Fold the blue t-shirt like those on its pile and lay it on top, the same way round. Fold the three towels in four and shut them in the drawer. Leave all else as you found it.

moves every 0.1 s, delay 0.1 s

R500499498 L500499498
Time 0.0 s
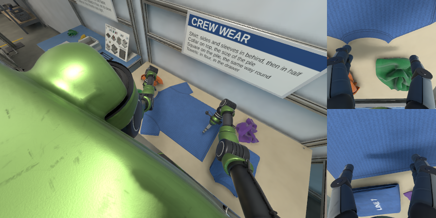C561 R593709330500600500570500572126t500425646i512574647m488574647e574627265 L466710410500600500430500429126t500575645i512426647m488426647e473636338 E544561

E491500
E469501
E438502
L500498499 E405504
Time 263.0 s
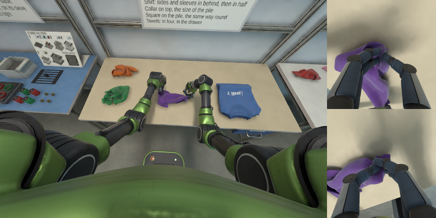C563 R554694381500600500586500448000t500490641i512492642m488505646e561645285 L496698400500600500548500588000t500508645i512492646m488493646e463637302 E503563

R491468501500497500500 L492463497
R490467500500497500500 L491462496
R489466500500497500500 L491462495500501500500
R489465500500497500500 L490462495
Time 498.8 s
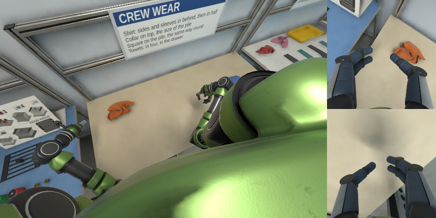C563 R577683364500600500587500451025t500478646i512520647m488520647e552654283 L376656300460579546565489575039t500528645i512472647m488472646e450655218 E474563

hold
hold
E512499
E538497
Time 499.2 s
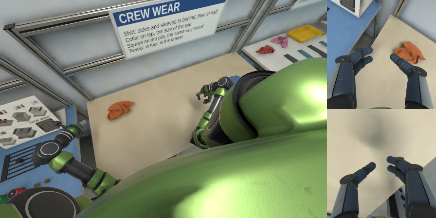C563 R577683364500600500587500451025t500478646i512520647m488520647e553654283 L377656300460579546565489575039t500528645i512472647m488472646e451655219 E474563

E570494
E594492
E601491
E586492
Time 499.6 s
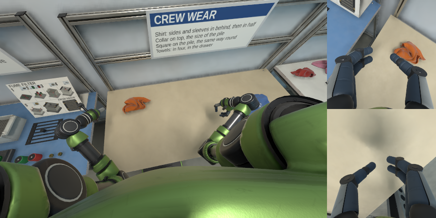C561 R611683335500600500569500428025t500478646i512520647m488520647e565654265 L401657333475579556584489553039t500528645i512472647m488472646e448655233 E491561

E555495
hold
hold
hold
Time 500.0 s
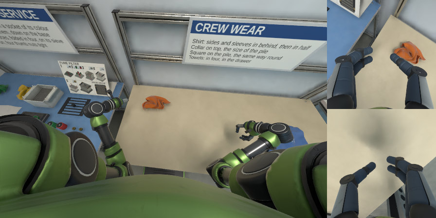C560 R632683305500600500550500413025t500478646i512520647m488520647e570654249 L428657354489579560594489531039t500528645i512472647m488472646e449656246 E505560

hold
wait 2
R496499502t500496500i500504500m500504500 L501501499t500496500i500505499m500503500
R491499506t500491500i500510500m500509500 L503503499i500506499m500504500
R483499512 L505506498501501501500t500496500i500505500
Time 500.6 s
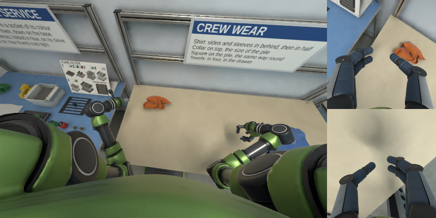C560 R632683305500600500549500413028t500476646i512522647m488522647e570654248 L429657354489579560595489531035t500527645i512474646m488474646e449656246 E506560

R476500517m500506500 L507508498502501501500t500497500i500503500m500504500
R467500524 L510512498502502501500t500496499m500502500
R460500529 L513514498503502501500t500488496i500508498m500508498
R454501533 L515517498503502502500t500498500i500502500m500501500
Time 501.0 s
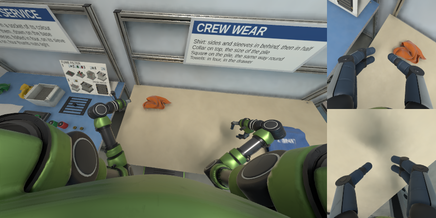C560 R624683311500600500549500413043t500470646i512530647m488529647e567655248 L432660354489578562595490529027t500522645i512478646m488478646e450655243 E506560

R452501535500501500500 L515518497503502502500t500492498i500507498m500507498
R451501536 L516519497503502502500t500506502i500497501m500498501
R450502536 L516519498503502501500t500505502
R449502536 L516519498504502501500
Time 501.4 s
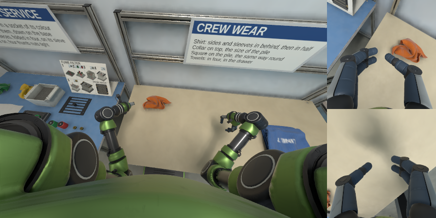C560 R609684323500600499548499412043t500469646i512530647m488530647e563655247 L437666354489576565596491527019t500518644i512482646m488481645e452654237 E506560

R449502536 L515520499504502502500
R449502536501501500500 L515520499504502502500
R449503536 L515520499503503502500
R449503536 L514521499503503502500
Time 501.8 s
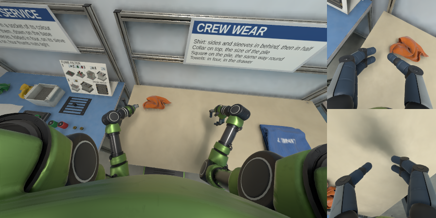C560 R592685335501600499548499412043t500469646i512530647m488530647e561655248 L442673354489573568597492524026t500522646i512479646m488479646e453653231 E506560

R449504536 L514521499504503502500
R449504536 L513522499504502502500
R449504535 L513521500504502502500
R449504535 L512521500503502502500
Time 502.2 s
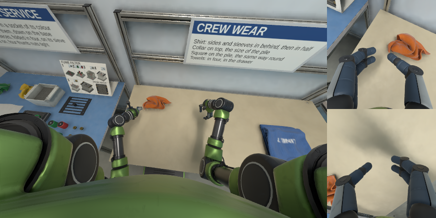C560 R575687348501600499547499412043t500469646i512530647m488530647e561655252 L447680354489570571597494521026t500522646i512479646m488479646e452652227 E506560

R449505535 L512522501503503502500
R449506535 L511522502504502502500
R449507534501500501500 L511522503504502502500
R449509534 L511522504504501502500
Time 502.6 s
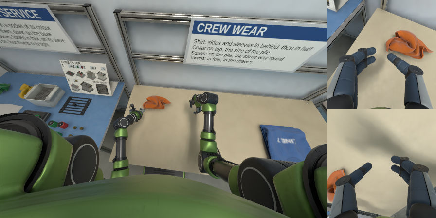C560 R559689360501600499547499412043t500469646i512530647m488530647e559654260 L451687355489567574598495519026t500522646i512479646m488479646e451652225 E506560

R449511533 L510521506504501502500
R449512533 L509521508504501502500
R449513533 L509520510504501502500
R450514533501499500500 L509520511503501502500
